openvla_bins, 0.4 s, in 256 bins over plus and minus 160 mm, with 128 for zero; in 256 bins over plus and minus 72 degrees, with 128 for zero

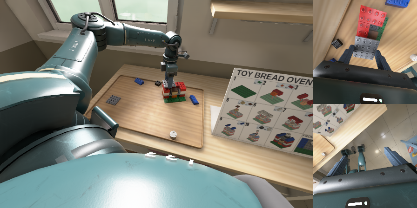R 438 87 145, 0 67 74, 77 47 -43, 110. L 66 -122 633, 0 68 74, 14 73 -67, 63. Base. Head 40 48. Camera 495, 0 -67 -74

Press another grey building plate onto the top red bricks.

128 128 128 128 128 128 255 129 131 132 128 128 128 126 128 128 128 128 128
